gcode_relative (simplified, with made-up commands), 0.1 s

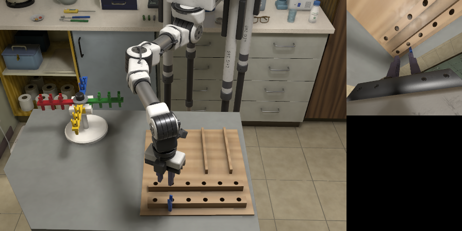R 867 216 137, -2 0 -100, -4 100 0, 24. Base. Camera 1532 569 1030, -69 -34 -64, -44 90 0

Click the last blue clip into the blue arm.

G91 G1 X2.7 Y5.6 Z-9.1 A0.0 B0.0 C1.0 S24.4
